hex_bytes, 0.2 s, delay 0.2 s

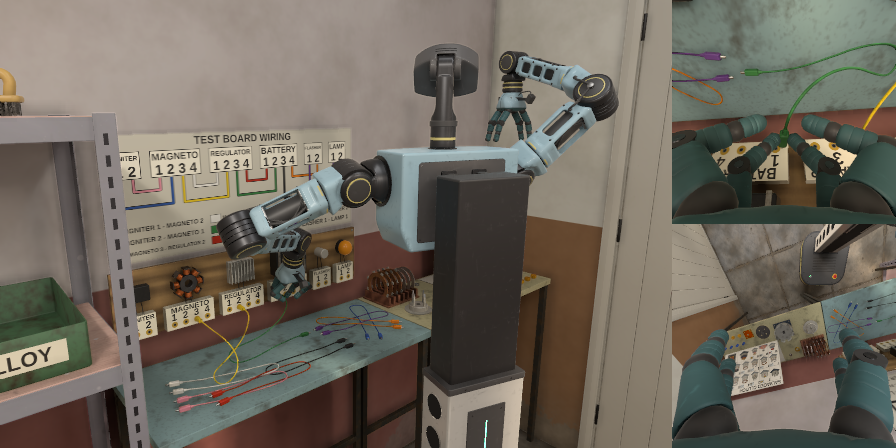R 540 68 1531, 0 100 0, -93 0 -38, 112, tips 19 -66 131, 19 66 131, -19 66 131, -19 -66 131. L -158 547 1405, -19 94 30, -84 0 -54, 29, tips 19 23 109, 19 -23 109, -19 -11 133, -19 12 133. Base. Camera 692, 0 22 98, 100 1 0

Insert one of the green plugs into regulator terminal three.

8017FB8018008008000008008008008008008008008008008008008007809318D87F57FD7E6BB6800800800800800800800800800800800800800800800
